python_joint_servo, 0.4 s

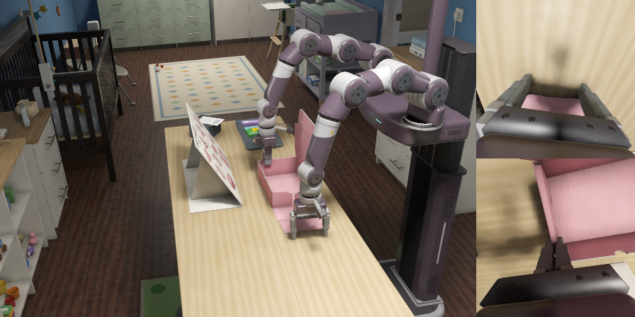R joints -9 68 -4 89 -1 26 10, 512 -116 72, 0 0 -100, 0 100 0, 9. L joints 15 63 18 80 -1 20 -108, 468 302 16, -1 0 -100, 100 -7 -1, 94. Torso joints 846. Base. Camera 874 1510 961, -13 -88 -47, -98 17 -4
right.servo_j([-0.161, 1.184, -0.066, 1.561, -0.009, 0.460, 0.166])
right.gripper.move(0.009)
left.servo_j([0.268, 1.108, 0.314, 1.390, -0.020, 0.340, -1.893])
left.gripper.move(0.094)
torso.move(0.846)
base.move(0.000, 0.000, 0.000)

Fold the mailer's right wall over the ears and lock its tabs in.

right.servo_j([-0.161, 1.205, -0.063, 1.547, -0.002, 0.454, 0.163])
right.gripper.move(0.000)
left.servo_j([0.264, 1.128, 0.314, 1.372, -0.027, 0.335, -1.883])
